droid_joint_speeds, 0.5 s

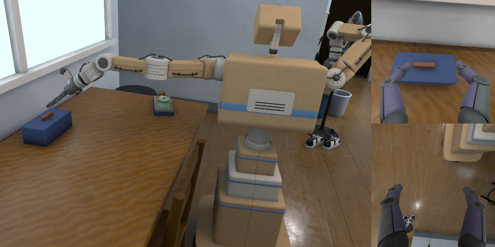R joints 155 42 -139 105 -84 43 45, 336 -381 193, -10 0 -100, 0 100 0, 126, tips 0 -74 146, 0 74 147. L joints 85 142 -87 55 -41 6 -170, -174 919 158, 6 77 -63, 100 -3 6, 92, tips 0 54 146, 0 -54 147. Torso joints 357. Base. Camera -1413 269 698, 90 6 -43, 10 -99 7

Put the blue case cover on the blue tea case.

[0.00, 0.00, 0.00, 0.00, 0.00, 0.00, 0.00, 0.00, 0.000, 0.000, 0.000, 0.000, 0.000, 0.000, 0.02, -0.23, -0.53, -0.51, 0.51, 0.43, 0.02, 0.27, 0.000, 0.000, 0.000, 0.000, 0.000, 0.000, -0.001, 0.000, 0.000, 0.000]
